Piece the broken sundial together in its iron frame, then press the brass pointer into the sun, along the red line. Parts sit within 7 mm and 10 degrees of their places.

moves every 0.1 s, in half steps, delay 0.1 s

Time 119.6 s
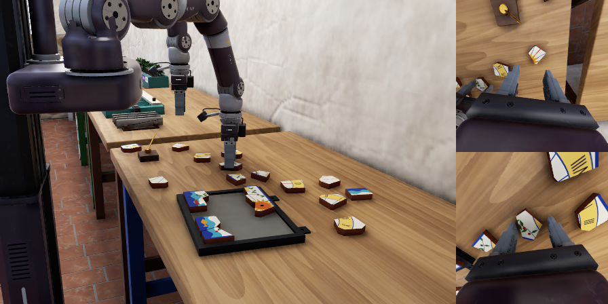C517 R503605564500600500508500600062e481490531 L461575608500600500497500600049e448451594

hold
hold
hold
R498498498500500500470
hold
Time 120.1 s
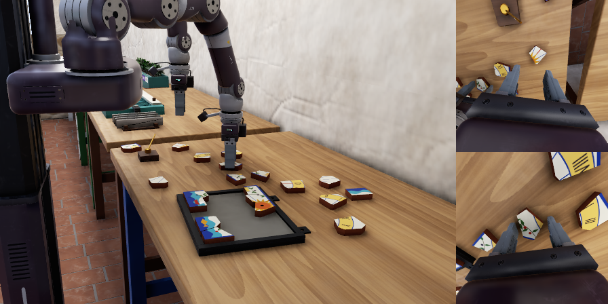C517 R503605564500600500508500600062e481490531 L461575607500600500497500600049e448451594

hold
hold
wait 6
R498480498 L493558503500512500512
R499464496 L488612508500528500500
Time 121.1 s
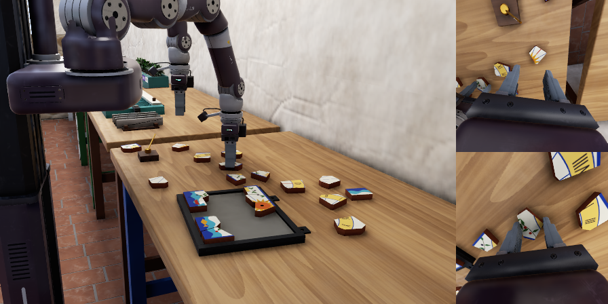C517 R503604564500600500508500600045e481489531 L461576608500600500498500600049e450454596

R499458482500504500500 L479612514500546500500
R499464459500508500500 L476578518500558498500
R498476420500514500500e508470489 L479554513501550496500e496554534
R498488388500518500500e529456463 L487542506502534498500e496544520
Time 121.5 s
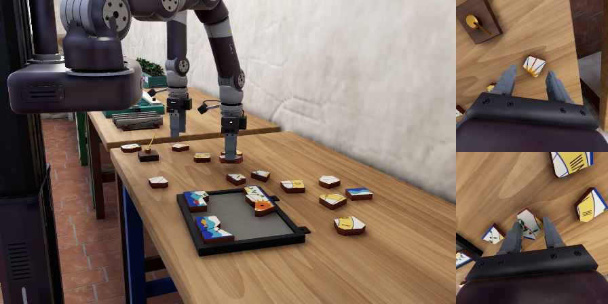C517 R503597556501600501514499599045e483479528 L457599611500600499534501594061e452472606

R501488370500522500500e540454450 L493532503
R502482368500524502500e540458446 L500522500502506500500
R500490366498524502500e541470442 L498518498
R500494368498524500500e546480435 L498512500
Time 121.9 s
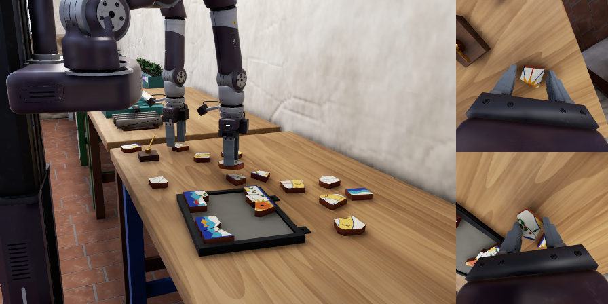C517 R504595532501600501528498596045e491470516 L457604612500600500541500591061e452478607

R498498365498524500500e552488428 L498506500
R500498366500524500500e554492418
R500498366500524500500 L498500498
R502498368498524500500 L499500496
